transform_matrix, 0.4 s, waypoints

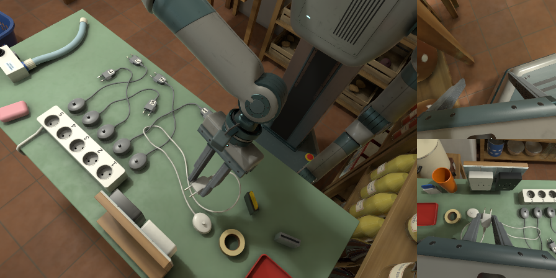R 627 20 953, 45 -7 -89, -14 -99 1, 34. L 266 211 285, 32 -6 -94, -18 -98 0, 128. Camera 798 137 1550, -40 -27 -88, -68 73 8
right matrix: 0.880 -0.138 0.454 0.627 -0.120 -0.990 -0.069 0.020 0.460 0.006 -0.888 0.953; gripper: 0.034
left matrix: 0.928 -0.185 0.323 0.266 -0.174 -0.983 -0.060 0.211 0.329 0.000 -0.944 0.285; gripper: 0.128

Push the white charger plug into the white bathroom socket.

right matrix: 0.885 0.060 0.461 0.674 0.053 -0.998 0.028 0.032 0.462 0.000 -0.887 0.924; gripper: 0.024
left matrix: 0.928 -0.185 0.324 0.267 -0.175 -0.983 -0.060 0.211 0.330 -0.001 -0.944 0.285
